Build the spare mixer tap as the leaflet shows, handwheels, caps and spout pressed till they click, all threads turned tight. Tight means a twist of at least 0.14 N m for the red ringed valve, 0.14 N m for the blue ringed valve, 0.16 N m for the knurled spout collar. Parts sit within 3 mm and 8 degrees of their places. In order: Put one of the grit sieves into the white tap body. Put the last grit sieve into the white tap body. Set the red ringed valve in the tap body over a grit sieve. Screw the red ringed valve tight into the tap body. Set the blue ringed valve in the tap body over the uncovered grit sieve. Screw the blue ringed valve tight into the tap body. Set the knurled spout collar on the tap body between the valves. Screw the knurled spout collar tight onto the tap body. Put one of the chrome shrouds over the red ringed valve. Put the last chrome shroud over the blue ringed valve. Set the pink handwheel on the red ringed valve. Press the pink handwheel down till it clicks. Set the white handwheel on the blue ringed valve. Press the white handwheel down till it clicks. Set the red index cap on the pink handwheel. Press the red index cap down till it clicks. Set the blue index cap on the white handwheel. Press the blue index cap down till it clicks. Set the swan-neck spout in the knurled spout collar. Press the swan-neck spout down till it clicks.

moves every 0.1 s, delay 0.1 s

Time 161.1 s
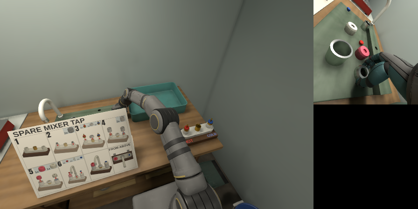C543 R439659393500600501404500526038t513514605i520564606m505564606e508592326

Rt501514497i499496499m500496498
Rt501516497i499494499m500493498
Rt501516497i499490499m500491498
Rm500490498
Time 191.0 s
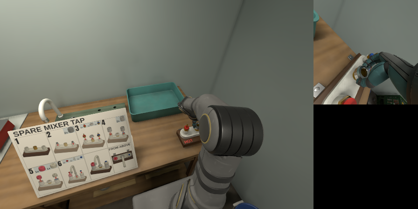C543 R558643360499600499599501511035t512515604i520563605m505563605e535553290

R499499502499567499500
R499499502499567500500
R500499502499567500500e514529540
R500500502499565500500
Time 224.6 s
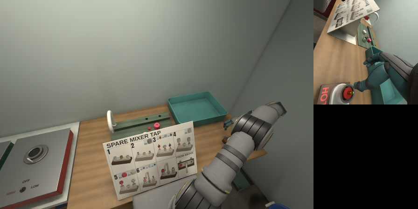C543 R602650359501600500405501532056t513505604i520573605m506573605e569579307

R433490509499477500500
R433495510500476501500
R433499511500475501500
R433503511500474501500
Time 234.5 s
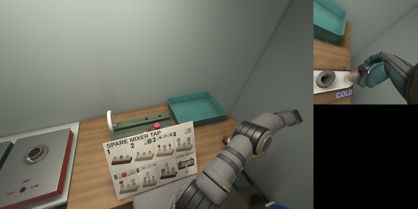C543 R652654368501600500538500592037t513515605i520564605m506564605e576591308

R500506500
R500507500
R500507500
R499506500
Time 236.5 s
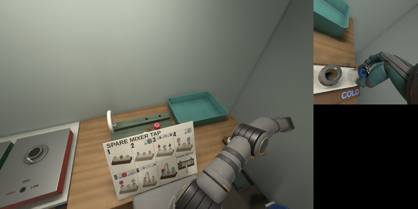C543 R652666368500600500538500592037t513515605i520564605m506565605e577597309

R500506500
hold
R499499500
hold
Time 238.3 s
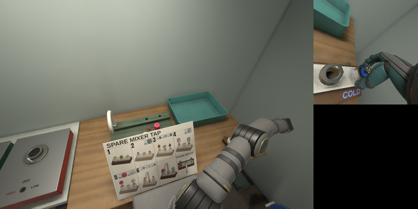C543 R652667368500600500538500592051t512508605i520571605m506571605e578597309

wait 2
R499492500t501498500i500502500m500502500
R498483501
R490470504500497500500
R480462508500494500500t500499500
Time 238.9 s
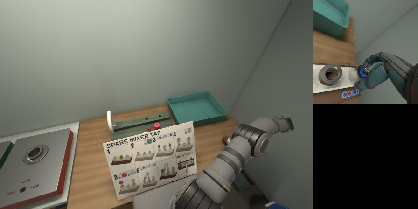C543 R652664368501600500538500592054t513506605i520573605m506573605e577594309

R464460515500490500500
R450464519500486500500
R440472523500483501500
R436479523500481501500
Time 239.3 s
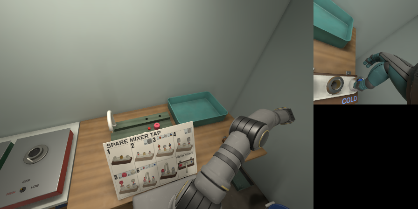C543 R640652373501600500527500596055t513505605i520573605m506573605e569582310

R433486523500480501500
R432490522500479500500
R430495522500478500500
R430498521500476500500
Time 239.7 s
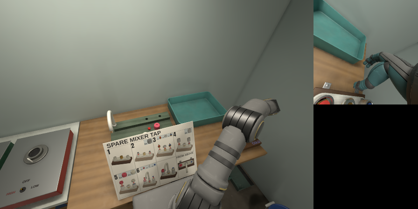C543 R618647381500600501504499600055t513505605i520573605m506573605e560573309

R430500519500475501500
R430502518500475501500
R430504516500474501500e481494505
R430506515499474500500
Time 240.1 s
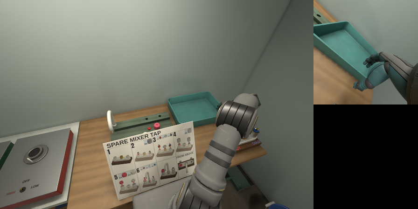C543 R594647387500600501476499597055t513505605i520573605m506573605e554570310

R430508514499474500500
R429509513500474500500
R429511511500474501500
R429512509500474501500
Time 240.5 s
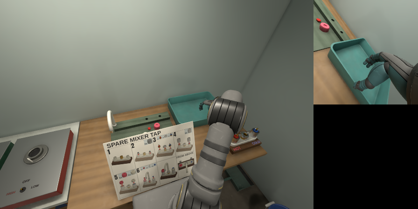C543 R571650392500600500447500585055t513505605i520573605m506573605e548569312

R430513507500474501500
R429514505500475500500
R430515503500476500500
R430516502500477500500
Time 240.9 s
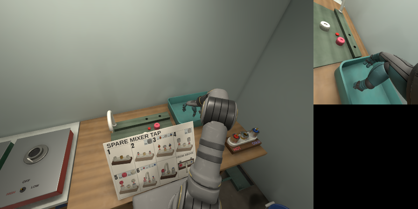C543 R547654394500600500425500566055t513505605i520573605m506573605e543571315

R431518500500478500500
R431519498500480501500
R432521495500482501500
R434523493500483500500
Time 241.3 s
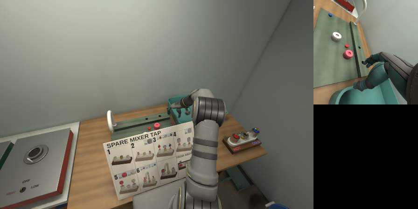C543 R523660394500600500411500545055t513505605i520573605m506573605e537574319

R442524492500486500500
R452524492500489500500
R469521494500493500500
R482517495500495500500
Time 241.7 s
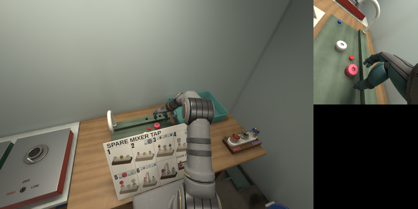C543 R505669392500600500405500530055t513505605i520573605m506573605e532578323

R492510498
hold
hold
hold
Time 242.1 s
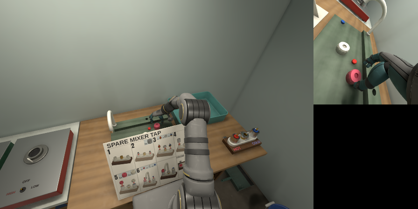C543 R501672391500600500404500527055t513505605i520573605m506573605e532579324

hold
hold
hold
R502500500
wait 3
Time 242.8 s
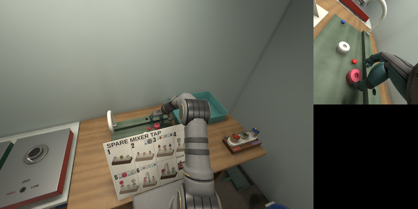C543 R502672391500600500404500527055t513505605i520573605m506573605e532579324

hold
R500506500
R500513499e498507504
R500521499500499500500e498512507
R500524499
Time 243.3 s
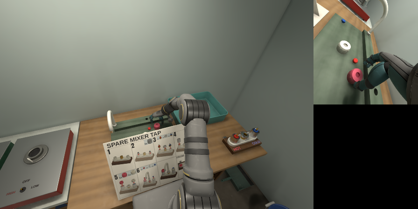C543 R501676391500600500404500527055t513505605i520573605m506573605e531581325

R500521500
R500516500
hold
R500504500
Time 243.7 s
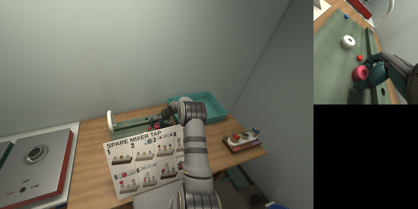C543 R501682391500600500403500526055t513505605i520573605m506573605e532585327

hold
Rt500502500i500497500m500497500
Rt500507500i500492500m500492500
Rt500511500i500488500m500488500
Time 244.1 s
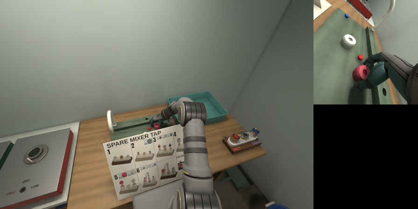C543 R501682391500600500403500526050t513507605i520570605m506570605e532585327

Rt500511500i500488500m500488500
Rt500510500i500489500m500488500
Rt500502499i499498499m500499499
Rt501512498i499496499m499496498
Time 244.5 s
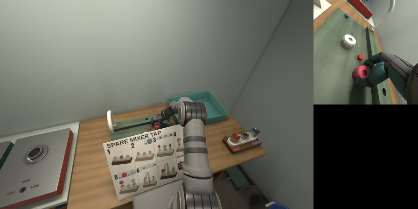C543 R501682391500600500403500526036t513512605i521560606m506561606e532585327

Rt502521495i498493498m499493497
Rt502523495i499491498m499491497
Rt501523494i499488497m500488496
hold
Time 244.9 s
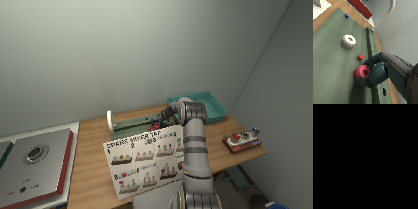C543 R501682391500600500403500526034t513515604i520561605m505562605e532585327

hold
R501492500
R503483500
R509471502500501500500
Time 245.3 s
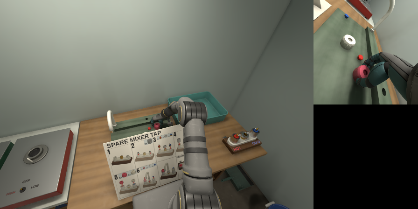C543 R502679391500600500403500526034t513515604i521561605m506562605e532584326

R518461503
R531455505500502500500
R542454506500503501500
R552457505500504501500
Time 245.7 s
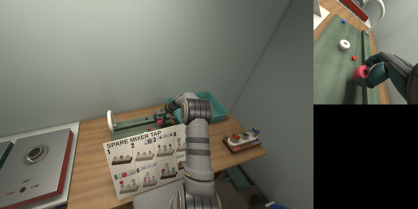C543 R510666392500600500404500528034t513515604i521561605m506562605e534577322

R558461503499504500500
R562466500499504500500
R564471497499504500500
R565476495500504500500
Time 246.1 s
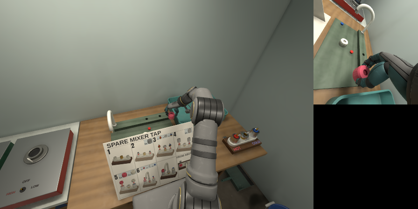C543 R530654392499600500406499533034t513515604i521561605m506562605e541573318

R566479492500504500500
R567482489500504500500
R567484486500505500500
R567487484500505500500e520503494
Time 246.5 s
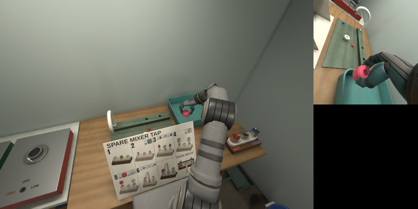C543 R552648389499600500407499537034t513515604i521561605m506562605e549573316

R566490481500505500500
R566493479500504499500
R565495477500504499500
R565497474500505499500
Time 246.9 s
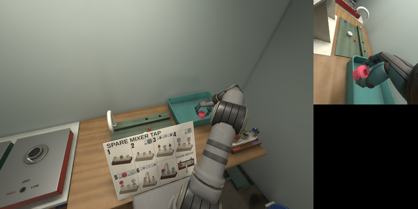C543 R575645382499600500409499542034t513515604i521561605m506562605e556575314

R564499472499505500500
R563501469499504500500
R562504467500504500500
R560507466500503500500
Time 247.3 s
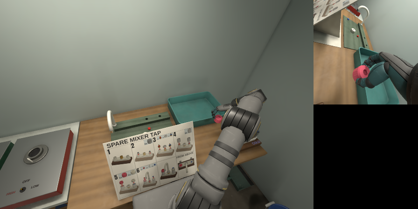C543 R596645372499600500412499547034t513515604i521561605m506562605e566580311

R557510465500503500500
R549512468
R540514472500502499500
R527514480
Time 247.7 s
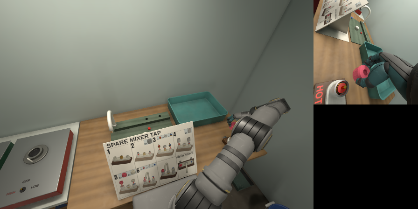C543 R613649361499600500413499549034t513515604i521561605m506562605e575588307

R516512488
R507508495500501500500
hold
hold
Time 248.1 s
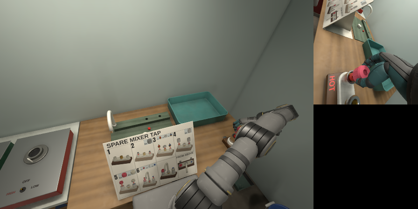C543 R618652358499600500414499550034t513515604i521561605m506562605e578591306

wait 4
R498500501
hold
Rt503522495i498488497
hold
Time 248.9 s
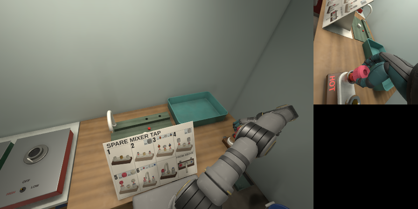C543 R618652358499600500414499551034t513515604i521561605m506562605e578591306

R500499500
hold
hold
R499501500
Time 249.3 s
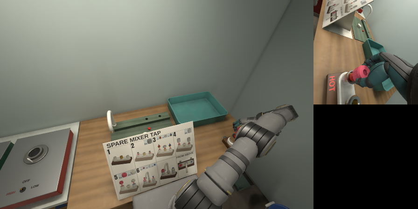C543 R618652358499600500414499551034t514515604i520561605m506562605e578591306

R498503501
R498505501
R499506501
R499507500t501523494
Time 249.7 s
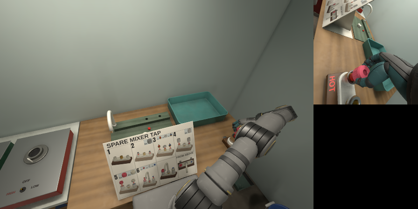C543 R617654358499600500414499551034t514515604i520561605m506562605e578591306

R500507500
R500507500
R500507500
R499507500
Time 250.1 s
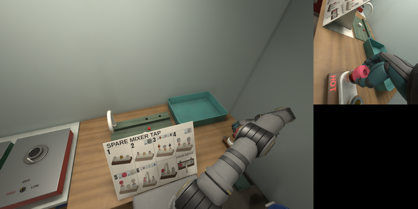C543 R617656358499600500414499550034t514515604i520561605m506562605e578592306

R499506500
R499506501
R499506501t500522494
R500507501
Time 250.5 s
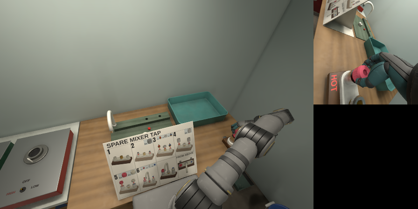C543 R617659358499600500414499551034t514515604i520561605m506562605e578593307

R500507500
hold
hold
R500500501
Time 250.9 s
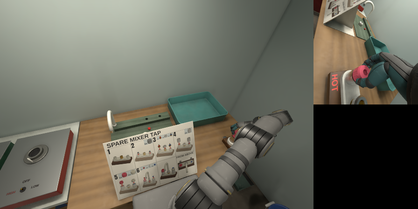C543 R617660358499600500414499550034t513515604i520560605m506561605e578594307

hold
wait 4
Rt500515498i499492499m500492498
Rt500503500i500498500m500498500
Rt500499500i500501500m500501500
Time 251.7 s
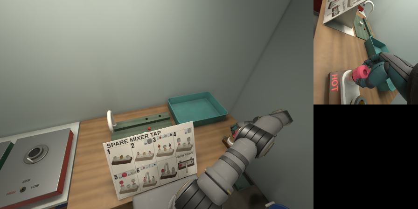C543 R617660358499600500414499551035t513514604i521561605m506562605e578594307

Rt500499500i500502500m500502500
Rt500499500i500502500m500502500
Rt500498500i500502500m500502500
Rt500495500i499506500m500505500
Rt500497500
R499499500
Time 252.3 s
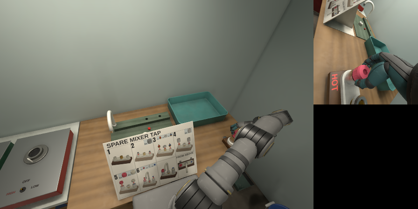C543 R617660358499600500414499551044t513509604i520566605m506567605e578594307

hold
Rt500501500
R499497501
R499494501
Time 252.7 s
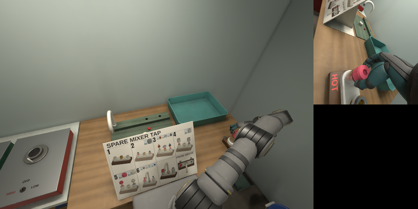C543 R617660358499600500414499551047t513509604i520569605m506569605e578594307

R500492501
R500492500
R500492500
R499492500
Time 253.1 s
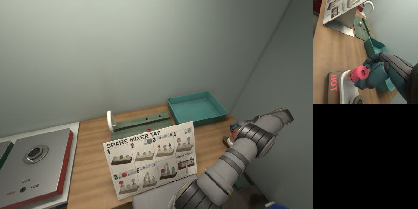C543 R617658358499600500414499550046t513510604i520569605m506569605e578593306

R499492501500500499500
R499492501
R500494501
hold
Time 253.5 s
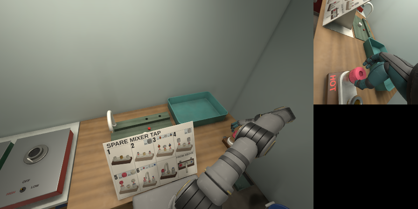C543 R617655358500600500414500550046t513510604i520569605m506569605e578591306

hold
Rt500502500i500498500m500498500
Rt500508500i500493500m500493500
Rt500512500i500488500m500488500
Rt500512500i500488500m500488500
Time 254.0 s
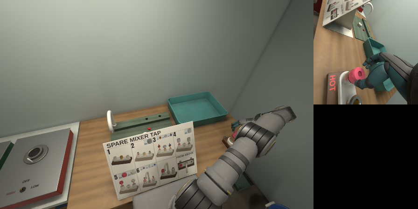C543 R618655358500600500414500550038t513514605i520564605m506564605e578591306

Rt500501500i500499500m500499500
Rt500509498i499495499m499495498
Rt499502500i500497500m500497500
Rt500503500i500496500m500496500
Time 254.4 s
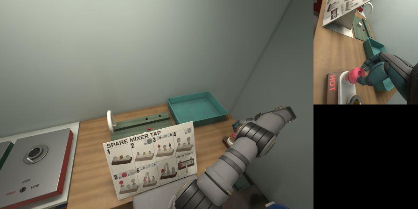C543 R618655358500600500414500550021t513523604i520556605m505556605e578591306

Rt500503500i500498500m500499500
Rt501515496i499493498m499493498
Rt500499500i500499500m499500500
R499501500t500497501m500501501
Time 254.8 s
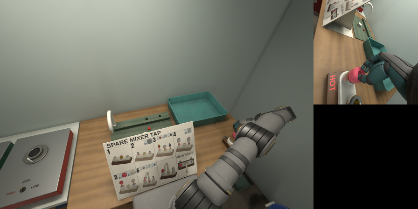C543 R618655358500600500414500550007t513531603i519551604m505551604e578591306

R499504500i501503501
R499506500
R499507500
R500509500
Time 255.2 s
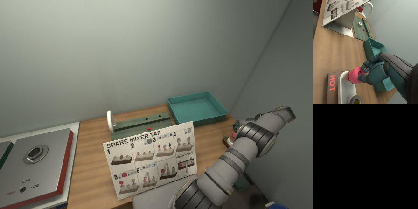C543 R618655359500600501414500550014t513526604i520552605m505553605e578591306

R500511500i500502500
R500513501t499499500
R500514501
R500516501t499498501
